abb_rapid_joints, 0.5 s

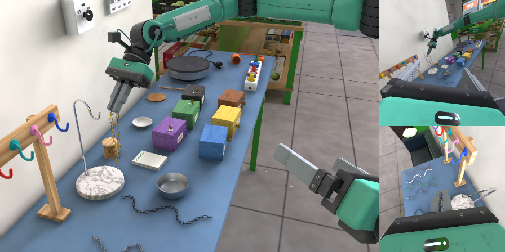R joints 82 69 -89 85 -72 39 -28, 721 -453 287, 62 40 -68, 54 -84 0, 6. L joints 38 20 -18 101 -74 75 -73, 582 52 407, -5 -99 -9, -90 9 -42, 110. Torso joints 737. Camera 907 311 689, -39 -76 -51, -89 46 0
T_ROB_R: MoveAbsJ [81.8,69.1,-88.6,84.9,-72.2,39.0,-27.5], vmax, fine, tool0;
T_ROB_R: g_MoveTo 6.4;
T_ROB_L: MoveAbsJ [37.6,20.3,-17.8,100.7,-74.0,75.4,-73.0], vmax, fine, tool0;
T_ROB_L: g_MoveTo 110.0;
Set_torso [736.7];

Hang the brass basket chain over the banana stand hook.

T_ROB_R: MoveAbsJ [81.4,68.9,-87.6,83.5,-69.7,40.5,-31.3], vmax, fine, tool0;
T_ROB_R: g_MoveTo 0.2;
